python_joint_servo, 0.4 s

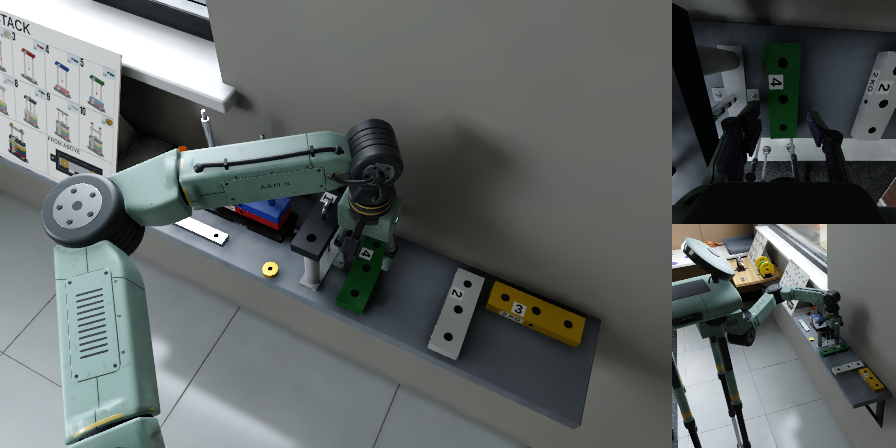R joints -41 100 81 105 -103 -93 -59, 697 -111 82, 0 -4 -100, -11 -99 4, 60. Torso joints 598. Base. Camera 262 -176 806, 54 15 -83, 30 -95 2
arm.servo_j([-0.724, 1.748, 1.420, 1.833, -1.799, -1.632, -1.027])
arm.gripper.move(0.060)
torso.move(0.598)
base.move(0.000, 0.000, 0.000)

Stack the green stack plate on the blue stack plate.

arm.servo_j([-0.729, 1.731, 1.444, 1.847, -1.779, -1.607, -1.037])
